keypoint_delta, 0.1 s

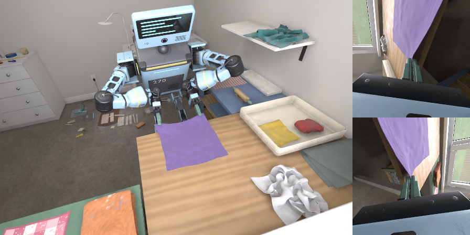R -159 683 798, 13 52 -85, 13 -85 -51, 2. L 87 683 863, 29 52 -80, -12 85 51, 2. Base. Camera 1488, -5 63 78, 100 8 0

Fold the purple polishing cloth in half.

R500456498494527524494538524 L501456499493527524493538524 B500500500
